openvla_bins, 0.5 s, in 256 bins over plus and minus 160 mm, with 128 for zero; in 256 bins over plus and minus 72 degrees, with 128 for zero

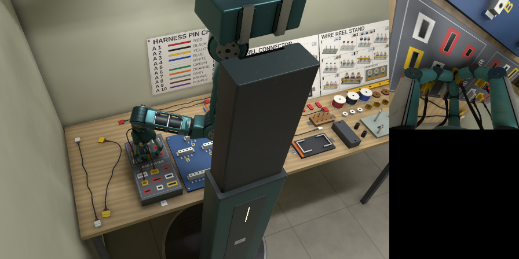R -184 104 1366, 11 80 59, 32 54 -78, 12, tips 0 -11 137, 15 8 139, -13 7 138. Base. Camera 1924, 2 -67 -75

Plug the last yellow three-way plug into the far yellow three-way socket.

127 127 128 129 127 127 1 128 128 128 125 127 125 129 128 126 128 128 128
